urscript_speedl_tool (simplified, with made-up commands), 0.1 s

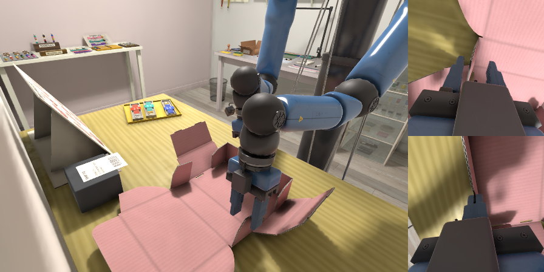R 148 397 548, 16 96 -21, -74 -2 -67, 2. L 96 393 332, -5 98 -17, -68 9 73, 44. Base. Camera 467, 1 51 86, 100 -2 0

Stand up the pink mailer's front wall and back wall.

right: speedl(in_tool([0.000, 0.000, 0.000, 0.00, 0.00, 0.00]), a=5)
right: rq_move(255)
left: speedl(in_tool([0.010, -0.015, -0.117, -0.13, 0.02, 1.04]), a=5)
left: rq_move(27)
set_base([0.000, 0.000, 0.00])
